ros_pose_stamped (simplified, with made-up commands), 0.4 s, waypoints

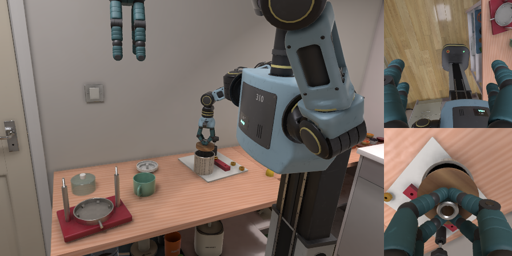R 63 -581 976, 1 0 -100, 91 -42 1, 0, tips 19 -6 130, 19 6 130, -19 6 130, -19 -6 130. L 456 122 1456, 0 0 -100, 0 -100 0, 112, tips 19 66 131, 19 -66 131, -19 -66 131, -19 66 131. Base. Camera 472 667 1490, -25 -91 -32, -97 24 5
right_pose: {position: {x: 0.0626, y: -0.5815, z: 0.9758}, orientation: {x: 0.843, y: 0.538, z: 0.003, w: 0.003}}
right_gripper: {position: 0.0000}
right_thumb: {thumb_x: 0.0193, thumb_y: -0.0056, thumb_z: 0.1304}
right_index: {index_x: 0.0186, index_y: 0.0061, index_z: 0.1303}
right_middle: {middle_x: -0.0186, middle_y: 0.0060, middle_z: 0.1302}
right_ring: {ring_x: -0.0186, ring_y: -0.0058, ring_z: 0.1302}
left_pose: {position: {x: 0.4561, y: 0.1223, z: 1.4563}, orientation: {x: -1.000, y: 0.000, z: 0.001, w: 0.001}}
left_gripper: {position: 0.1117}
left_thumb: {thumb_x: 0.0186, thumb_y: 0.0661, thumb_z: 0.1310}
left_index: {index_x: 0.0186, index_y: -0.0661, index_z: 0.1310}
left_middle: {middle_x: -0.0186, middle_y: -0.0661, middle_z: 0.1310}
left_ring: {ring_x: -0.0186, ring_y: 0.0661, ring_z: 0.1310}
base: {forward: 0.0000, left: 0.0000, turn_left: 0.000}

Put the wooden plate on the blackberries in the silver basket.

right_pose: {position: {x: 0.0619, y: -0.5805, z: 0.9503}, orientation: {x: 0.847, y: 0.532, z: 0.002, w: 0.001}}
right_thumb: {thumb_x: 0.0189, thumb_y: 0.0013, thumb_z: 0.1274}
right_index: {index_x: 0.0186, index_y: -0.0056, index_z: 0.1244}
right_middle: {middle_x: -0.0186, middle_y: -0.0048, middle_z: 0.1245}
right_ring: {ring_x: -0.0186, ring_y: 0.0048, ring_z: 0.1252}
left_pose: {position: {x: 0.4565, y: 0.1223, z: 1.4564}, orientation: {x: -1.000, y: 0.000, z: 0.000, w: 0.000}}
base: {forward: 0.0001, left: -0.0001, turn_left: 0.001}
